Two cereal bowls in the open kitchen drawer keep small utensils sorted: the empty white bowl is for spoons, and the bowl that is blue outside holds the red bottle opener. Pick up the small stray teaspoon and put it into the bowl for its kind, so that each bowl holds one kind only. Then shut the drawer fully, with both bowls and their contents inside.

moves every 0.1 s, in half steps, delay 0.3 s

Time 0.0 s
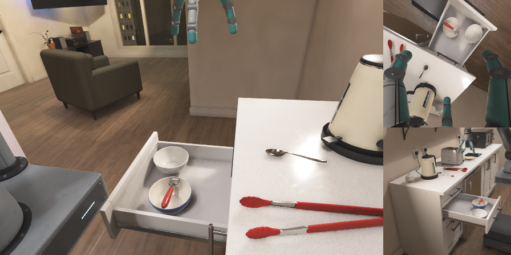C530 R505516380500600500521500598142t500418647i571541647m429541647e443456332

R500498498
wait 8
R499500496t500501500i499500500m501500500
R507506493500506500500t500512500i490494500m510494500
R516516487500510502500
R530530481500518502500t500511499i491495499m509495499
R539540476501524504500t500507499i491495499m509495499
R546546473501528504500t500506500i490495500m510495500
R548548470501528504500t500505500i490494500m510494500
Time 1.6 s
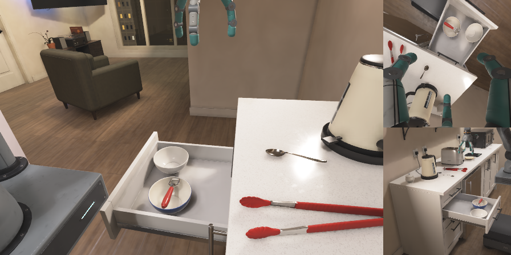C530 R507518379499600500525500597124t500430647i561535647m439535647e445456332

R548550470501530504500t500505500i489494500m511494500
R548550470500530502500t500507500i490494500m510494500
R550550470501530504500t500508500i490494500m510494500
R550550470501528504500t500509500i490494497m510494497
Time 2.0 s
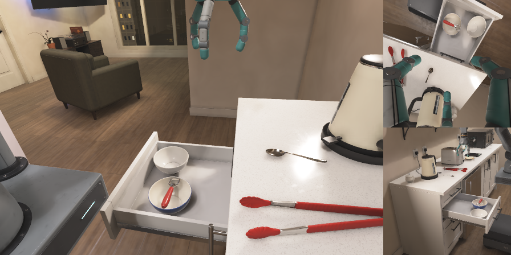C530 R515525375497600500539501592102t500437647i549529647m451529647e451459332

R550550470501528504500t500509500i490494493m510494493
R550550470498528502500t500509500i490494490m510494490
R550550470498530502500t500508500i489494489m511494489
R550550470500530502500t500512493i490494492m510494492
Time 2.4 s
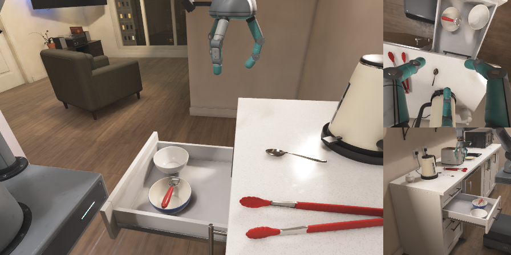C530 R522534371495600501553502585076t500447646i537521644m463521644e458464332

R552550470501530504500t500512490i490494495m509494495
R552550470501530504500t500512488i492495498m508495498
R554550468501530504500t500511492m505497500
R552552468501528504500t500509495
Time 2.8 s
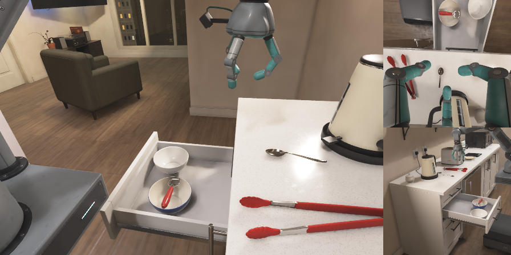C530 R529541368493600501565503576051t500459643i526515633m474515634e463467332

R554552468500528502500t500507498
R554552470500528502500t500505499m501500500
R554552468500530502500t500505500
R554550468501530504500t500500499i497498499m504498498
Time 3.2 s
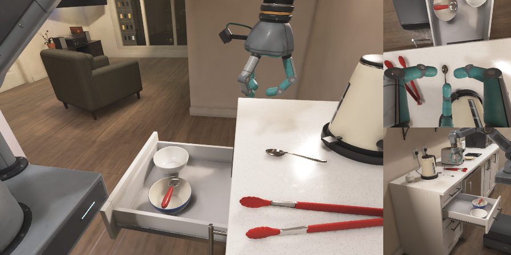C530 R539550363491600503577505564032t500473633i519511632m480511633e473476330

R554550468501528504500t500503497i491495495m509495494
R554550468501528504500t500501500i500500501m499500500
R554550468500526502500t500502501m497501501
R556550467498528502500i505503503m495503503
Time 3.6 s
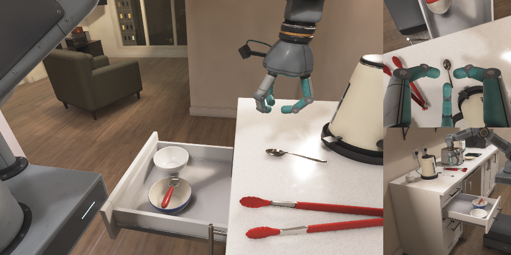C530 R547557359490599504585507552028t500476632i518510632m482510632e479482329

R556548467498526502500
R554548468500526502500
R546542473500522502500
R537534476500518502500
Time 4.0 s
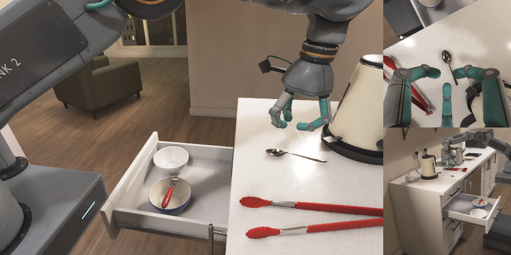C530 R555565354488599505592509539027t500478632i518510633m481511632e487492328

R524520484
hold
hold
hold
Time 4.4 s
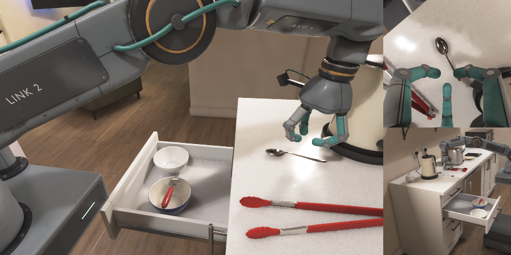C530 R563572350487599507596510528028t500478633i519511633m481511632e495507325

hold
hold
hold
hold
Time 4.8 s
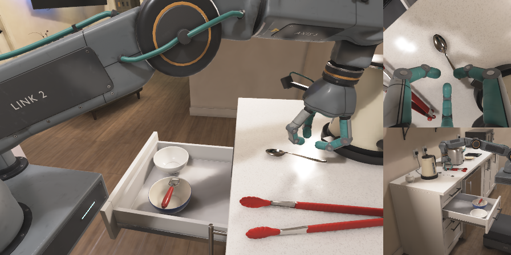C530 R564573349487599507596510527028t500478633i519511633m481511632e495509325

R497496496
R497494496
hold
hold
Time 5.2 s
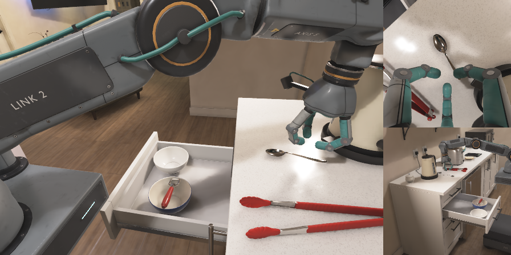C530 R564573349487599507596510527028t500478633i519511633m481511632e495509325

hold
hold
R500506500500502500500
R503518504
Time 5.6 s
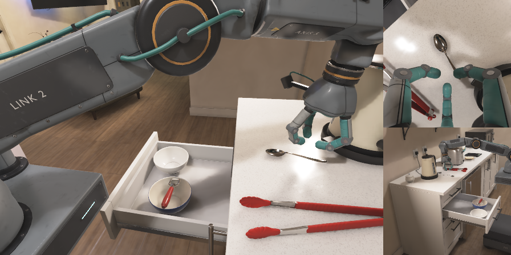C530 R564573349487599507596510527028t500478633i519511633m481511632e495509325

R507538505
R509554509500502500500
R509558507
R507554505
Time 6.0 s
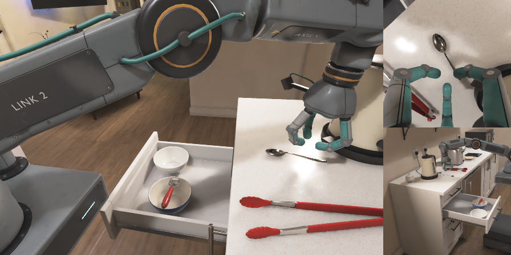C530 R564575350487599507596511526028t500478633i519511633m481511632e496511326

R502542502
R500532500
hold
hold
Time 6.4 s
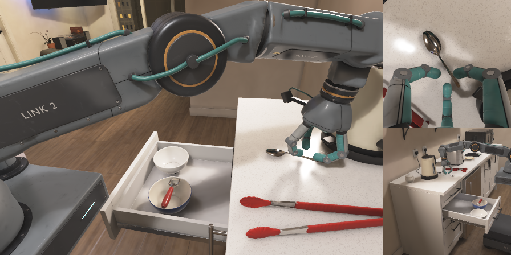C530 R566583351487599507596511526028t500478633i519511633m481511632e497516326

hold
Rt500506500i495497500m504498500
hold
Rm504498500
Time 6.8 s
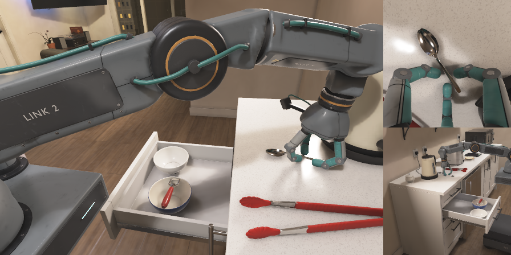C530 R566587351487599507596511526028t500478633i519511633m481511632e498518326

R498498498t500504500i495497500m504497500
Rt500503500i495497500m504497500
Rt500504500m504497500
Rt500504500i495497500m504498500
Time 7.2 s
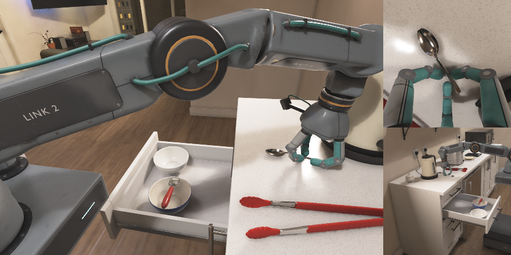C530 R566587351487599507596511526018t500484633i514508633m485509632e498518326

Rt500504500i500500499m505498500
Rt500505500i500500499m505498500
Rt500505500m505498500
Rt500505500m505498500
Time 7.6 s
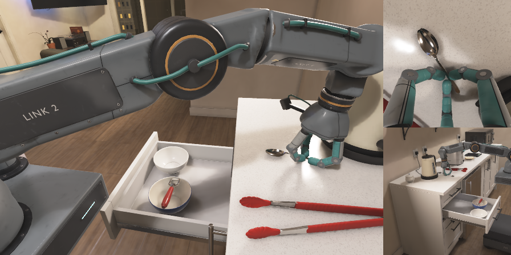C530 R566587351487599507596511526009t500488633i511506634m488506633e498517326

Rt500505500m505498500
Rt500502498i495497497m504499497
Rt500502497i493496496m504498496
R500498500t500504497i492495496m506497495
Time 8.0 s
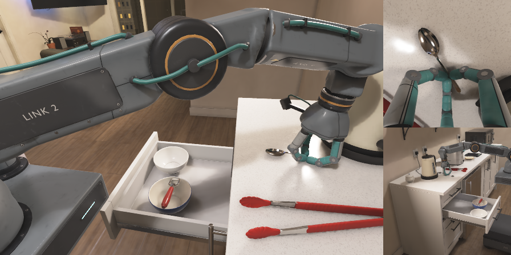C530 R566586351487599507596511526005t500492633i513507634m492504634e498517326

R498490498
R498480498
R493458497
R491440495t500504497
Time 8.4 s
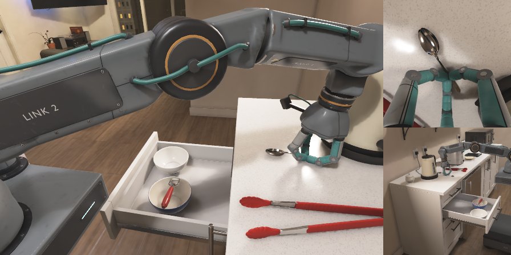C530 R566586351487599507596510526003t500493633i511506633m493504633e498517326

R489438496
R489450496
R493466497
hold
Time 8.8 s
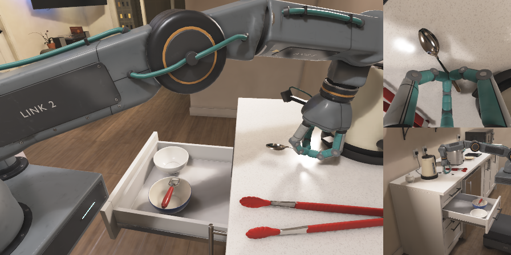C530 R565580351488599507596510526002t500493633i511506633m493504633e497515326

hold
hold
hold
hold
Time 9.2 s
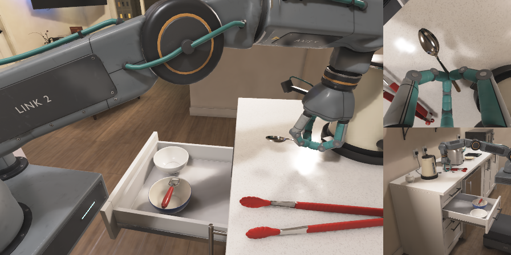C530 R565576350487599507596510526002t500493633i511506633m493504633e496512326

R489498506500500498500
R478500515
R458500533497502494500
R439502550495502493500
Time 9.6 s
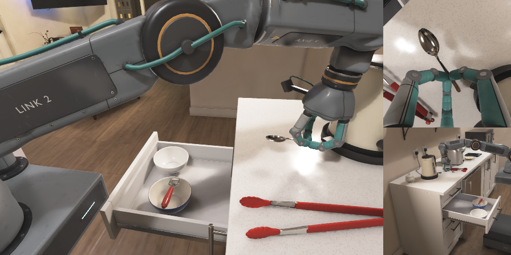C530 R565575350487599507596510526002t500493633i511506633m493504633e496512326

R419504569493504491500
R403506583492504489500
R395506593492504487500
R389506596492504487500
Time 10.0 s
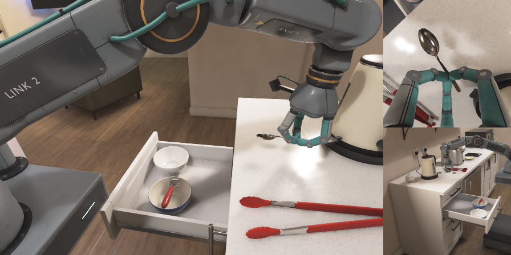C530 R557576357491599505597508524002t500493633i511506633m493504633e489498330

R387506596492504487500
R387508596492504487500
R387508596492504487500
R389508598492504487500
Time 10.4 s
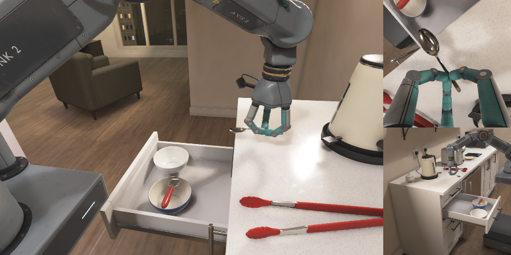C530 R541578372498600500598502522002t500493633i511506633m493504633e477485339

R389510598492504487500
R389510598490504487500
R389514598490504487500
R391518595490504487500
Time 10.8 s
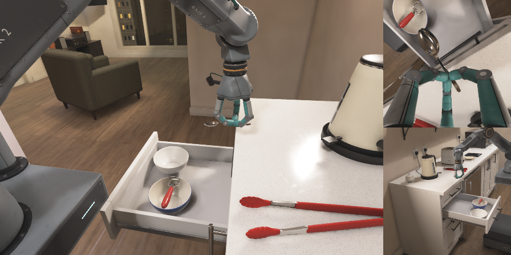C530 R526579385504600496598497520002t500493633i511506633m493504633e469480346

R393528593490504487500
R394538591490504485500
R400554588489504483500
R405570583489504481500
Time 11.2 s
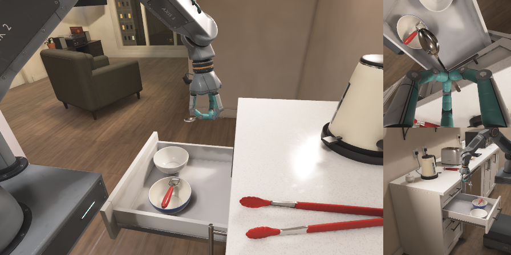C530 R509582401511599490598491518002t500493633i511506633m493504633e458478356

R416588575489506481500
R427604566489506481500
R441618551487506482500
R453626539487504482500
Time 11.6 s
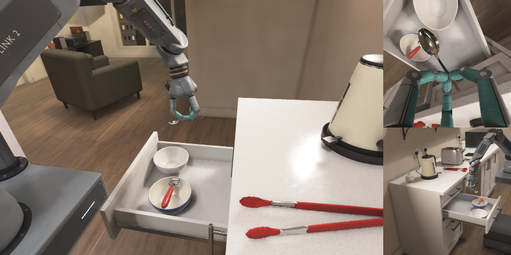C530 R493593416520596482597482516002t500493633i511506633m493504633e447486372

R467622525489504483500
R480608515492504487500
R489586506495502491500
R494562503497502492500
